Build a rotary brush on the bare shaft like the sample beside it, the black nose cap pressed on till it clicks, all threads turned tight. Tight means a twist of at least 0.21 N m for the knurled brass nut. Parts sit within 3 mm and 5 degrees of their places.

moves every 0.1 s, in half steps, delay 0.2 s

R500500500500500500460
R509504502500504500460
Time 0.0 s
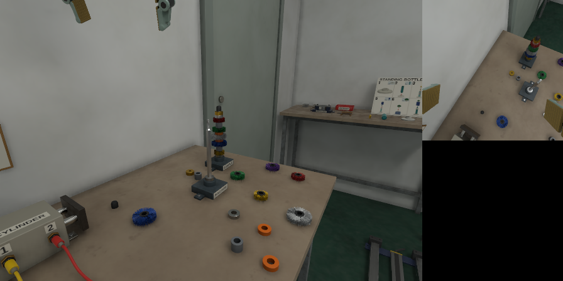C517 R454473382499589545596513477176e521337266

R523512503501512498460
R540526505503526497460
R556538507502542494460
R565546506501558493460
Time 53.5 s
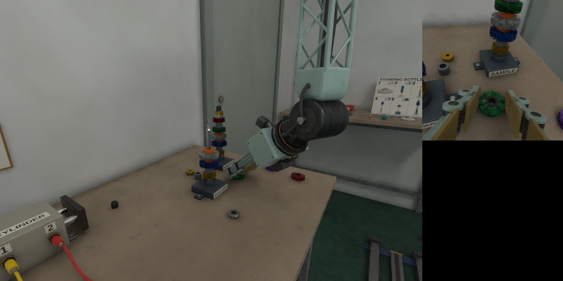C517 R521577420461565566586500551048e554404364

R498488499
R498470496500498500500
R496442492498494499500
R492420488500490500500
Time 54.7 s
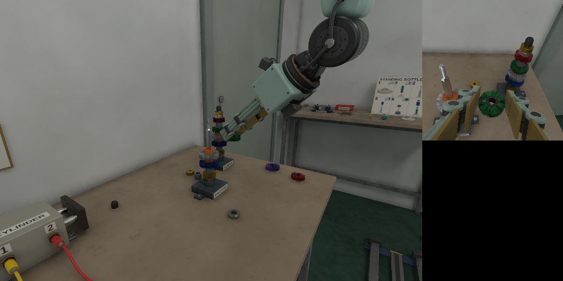C517 R516538412448565555572499569048e559369334

R443438469500482503500
R433466465500486503500
R445490473500490503500
R466502482
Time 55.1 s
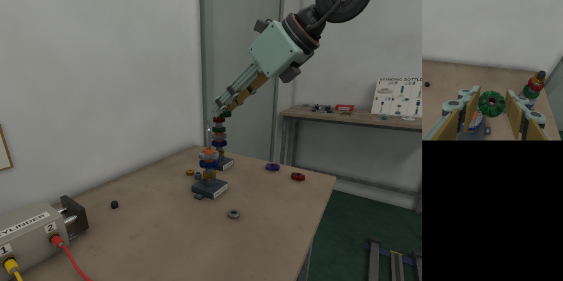C517 R509521406441565548563499577048e556357318

R485504493
hold
hold
R500500500
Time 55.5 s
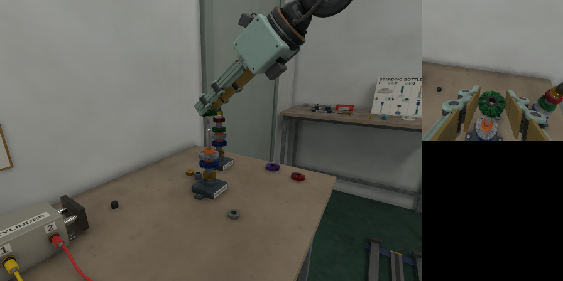C517 R499519401438565545559500581048e552356316

R500502500
R500510500
R500522500
R500530500
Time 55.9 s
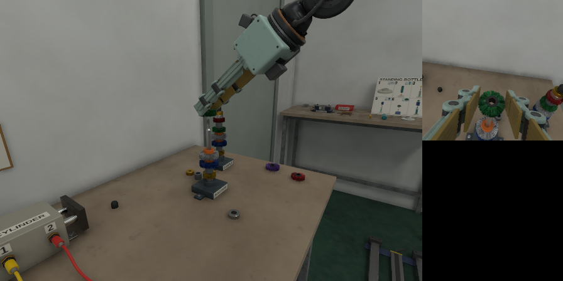C517 R499519401438564545558500581048e552356317

R500530500
R500532500
R500534500
R500538500
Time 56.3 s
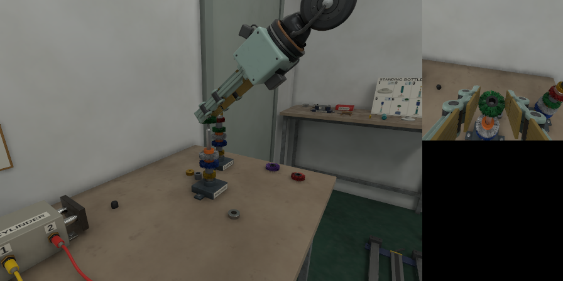C517 R499525401438564545558500581048e552360322

R501544498
R497558500
R500564500
R500550500498500499500
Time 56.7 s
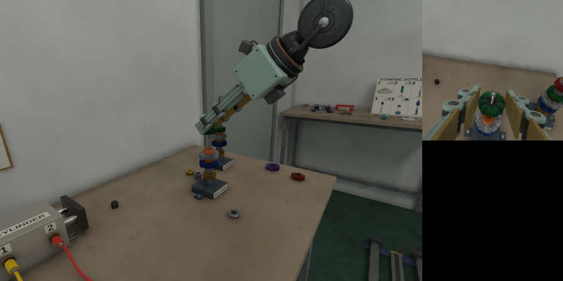C517 R499532401438564545559500581048e552365329

R500526500
R498510499
hold
hold
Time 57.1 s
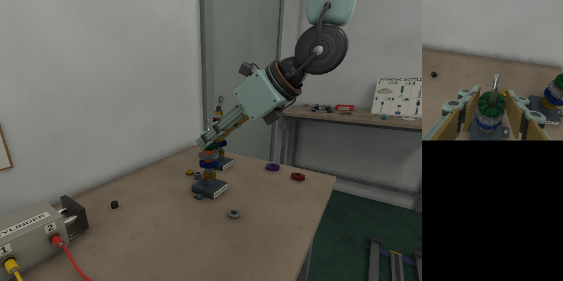C517 R499543401438564545559500581048e552373339

R500502500500500500518
hold
hold
R499500502498500499500
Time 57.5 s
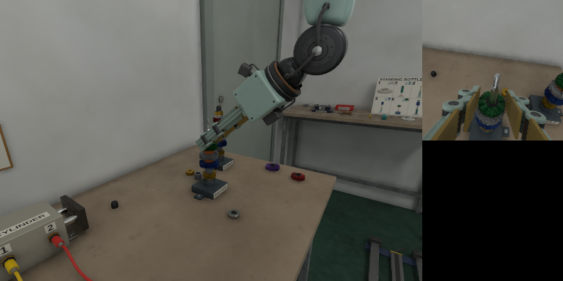C517 R499543401438564545559500581048e552373339

hold
hold
hold
hold
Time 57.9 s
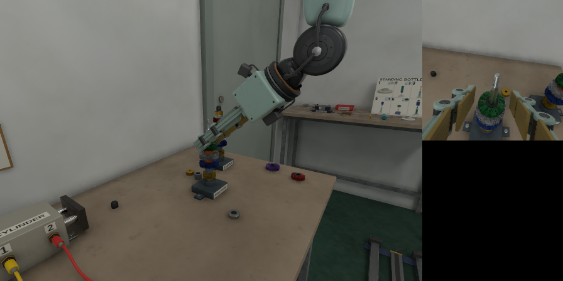C517 R499544401438564545559500581066e551373339

R511494493
R525488489500498500500
R551482498500492500500
R571484512500484500466
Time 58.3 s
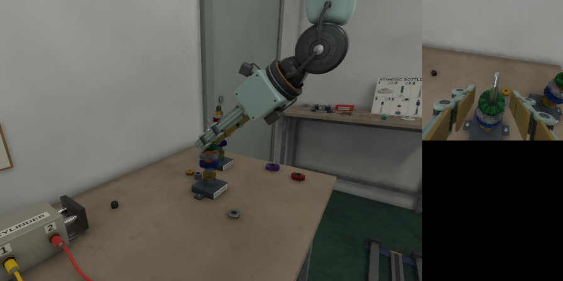C517 R499543400438565545559500581066e552373338

R575498538499476502500
R564516560499472502500
R536538576500470500500
R504548573502468501500
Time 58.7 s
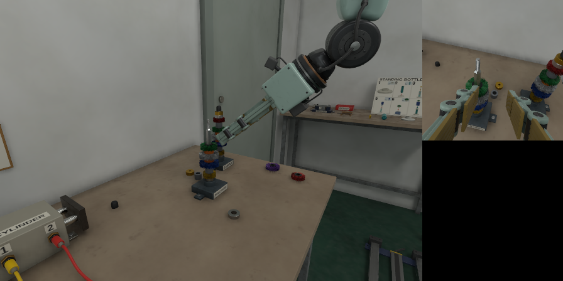C517 R514541405433564536547500588046e565373337

R470558566502468501500
R445558551502468501500
R425554532503470500500
R416554514504474501500
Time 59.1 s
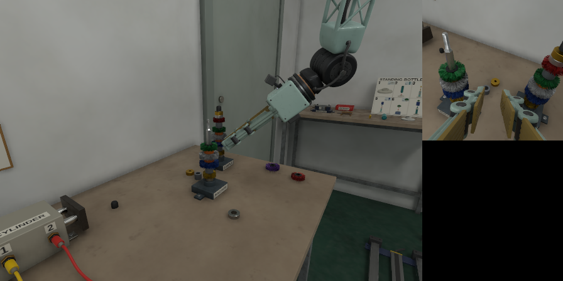C517 R515550419426564519526501597032e571389352

R415550500504480501500
R421546492503486503500
R441534490502492501500
R464520494
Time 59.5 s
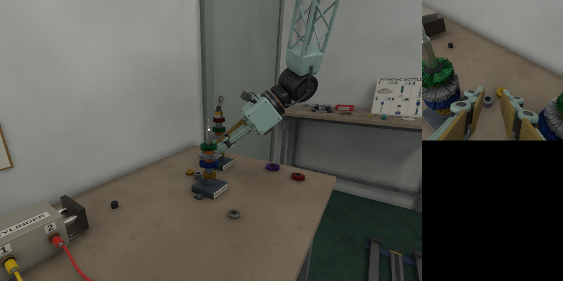C517 R496563423423564501502501600032e561405364

R484506494
hold
hold
hold
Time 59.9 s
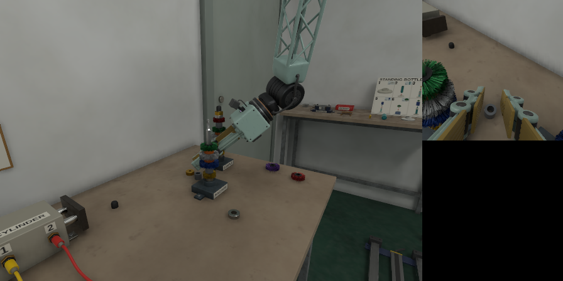C517 R489568422423564500500500600032e555409367

R500504500
R500508500
R500518500
R500526500
